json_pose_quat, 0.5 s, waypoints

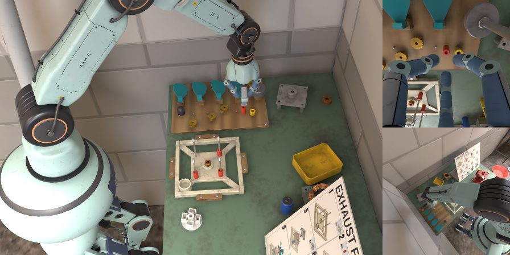R 500 86 75, 0 0 -100, 71 -70 0, 24, tips 0 -20 147, 17 10 147, -17 10 146. Base. Camera 215 -779 1035, 8 64 -77, 96 -25 -10
{"arm": {"position": [0.500, 0.086, 0.075], "rotation": [0.001, 0.922, 0.386, 0.002], "gripper": 0.024, "thumb": [0.000, -0.020, 0.147], "index": [0.017, 0.010, 0.147], "middle": [-0.017, 0.010, 0.146]}, "base": [0.000, 0.000, 0.000]}

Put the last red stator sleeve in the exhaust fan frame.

{"arm": {"position": [0.501, 0.086, 0.027], "rotation": [0.001, 0.911, 0.412, 0.004], "thumb": [0.000, -0.021, 0.147], "middle": [-0.018, 0.010, 0.147]}}
